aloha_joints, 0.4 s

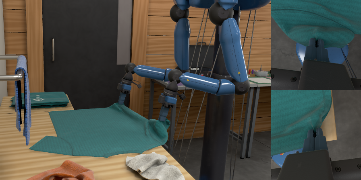R joints 19 -12 111 5 -84 -19, 400 -308 850, 26 -1 -97, 0 -100 0, 5. L joints -22 -26 128 -6 -88 22, 315 143 886, 26 0 -97, 0 -100 0, 4. Torso joints 752. Base. Camera 948 1506 1384, -32 -92 -23, -95 32 4
[-0.391, -0.458, 2.229, -0.100, -1.529, 0.381, 0.04, 0.334, -0.217, 1.941, 0.080, -1.474, -0.328, 0.05, 0.752, 0.000, 0.000, 0.000]

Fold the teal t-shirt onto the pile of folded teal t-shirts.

[-0.289, -0.268, 2.149, -0.061, -1.693, 0.273, 0.00, 0.304, -0.117, 1.876, 0.057, -1.590, -0.301, 0.07, 0.752, 0.000, 0.000, 0.000]
